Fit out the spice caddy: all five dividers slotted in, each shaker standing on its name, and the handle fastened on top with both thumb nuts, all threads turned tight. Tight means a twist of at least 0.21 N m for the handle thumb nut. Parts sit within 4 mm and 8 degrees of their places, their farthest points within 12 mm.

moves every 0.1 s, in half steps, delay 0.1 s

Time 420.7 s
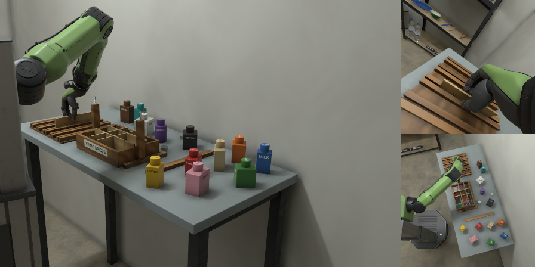C518 R375623668500600500429500570021t515529624i524565625m506565625r490540566e418525605

Ri500495500m500495500
Rt500504500
Rt500504500i499495500m500495500
Ri499495500m500495500
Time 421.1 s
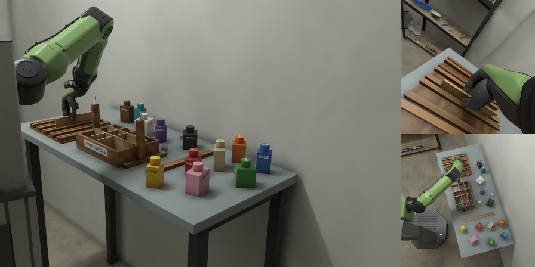C518 R375623668500600500429500570012t515533624i524560625m506560625r490540566e418525605

Rt499504500i500495500m500495500
Rt499504500i500495500m500495500
Rt500504500i500495500m500495500
Rt500504500i500495500m500495500
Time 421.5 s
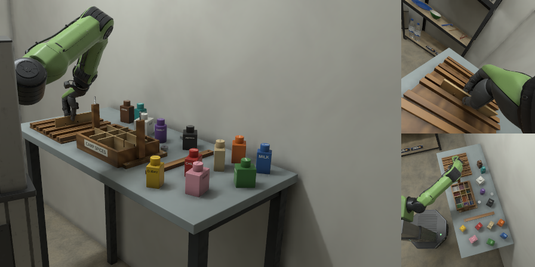C518 R375623668500600500429500570003t515537624i524554626m506554625r490540566e418525605

Rt501506498i499497499m500498499r500500499
Rt502513495i498495497m500496497r500500497
Rt502519492i498493496m499493495
Ri498492496r500500497
